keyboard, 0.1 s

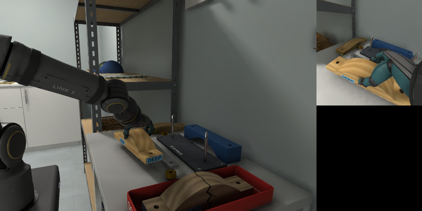R -71 225 627, -30 82 49, 86 0 52, 50, tips 12 9 105, 17 71 105, 3 72 105. Base. Camera 1118, 0 20 98, 100 -1 0

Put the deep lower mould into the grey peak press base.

> d18 r13 w4 e1 x15
